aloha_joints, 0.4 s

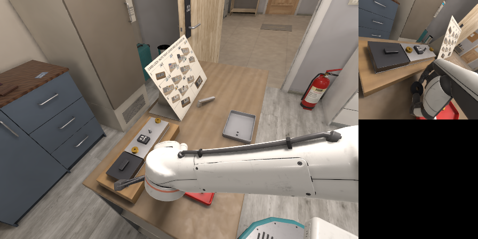R joints -15 17 103 -60 61 75, 662 42 26, 0 0 -100, 63 -78 0, 21, tips 24 37 155, 24 96 156, 9 61 95, -14 58 85, -30 58 77. Torso joints 385. Base. Camera 444 241 581, 41 -58 -70, -85 -53 -7
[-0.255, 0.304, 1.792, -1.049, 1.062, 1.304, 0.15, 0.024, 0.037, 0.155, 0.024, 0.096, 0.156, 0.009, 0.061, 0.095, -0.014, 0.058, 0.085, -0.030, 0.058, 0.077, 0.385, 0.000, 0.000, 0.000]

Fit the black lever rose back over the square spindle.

[-0.129, 0.290, 1.658, -0.867, 0.945, 0.881, 0.04, 0.024, 0.044, 0.153, 0.025, 0.092, 0.154, 0.009, 0.062, 0.090, -0.015, 0.059, 0.080, -0.030, 0.059, 0.073, 0.384, 0.000, 0.000, 0.000]
